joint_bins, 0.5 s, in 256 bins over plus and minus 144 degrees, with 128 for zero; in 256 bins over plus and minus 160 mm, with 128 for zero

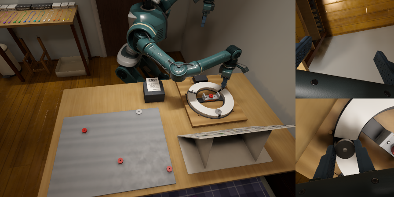R joints 80 38 -68 76 -109 98 50, 582 -260 96, 14 -4 -99, -27 -96 0, 33. L joints 126 40 -96 106 -59 99 -114, 389 151 265, 0 0 -100, 0 100 0, 110. Torso joints 258. Base. Camera 321 -1083 792, -16 63 -76, 96 27 1

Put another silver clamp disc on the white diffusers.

128 128 128 128 128 128 128 1 128 128 128 128 128 128 128 255 128 128 128 128
